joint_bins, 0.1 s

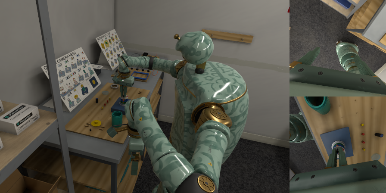R joints 76 58 -58 122 136 -136 38, 420 -267 976, 0 0 -100, 96 -29 0, 8. L joints 109 70 -85 138 143 -119 109, 341 271 1021, 0 0 -100, -1 -100 0, 110. Torso joints 286. Base. Camera 359 801 1586, -5 -87 -50, -100 2 8

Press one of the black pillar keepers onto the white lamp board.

128 128 128 128 128 128 128 1 128 128 128 128 128 128 128 255 128 128 128 128
